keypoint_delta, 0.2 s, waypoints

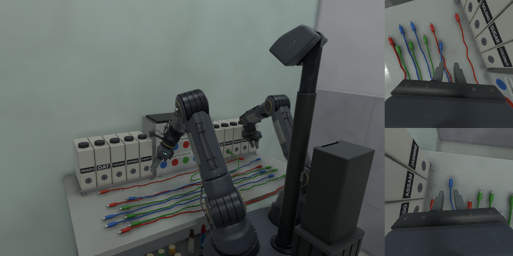R 404 522 1459, 36 87 34, 69 0 -72, 24. L -166 491 1039, -50 86 -5, -11 -1 99, 24. Base. Camera 632, 1 27 96, 100 -3 0

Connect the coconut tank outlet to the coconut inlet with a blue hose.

R505520509512500492505500486 L467524474500501497502500497 B501500500
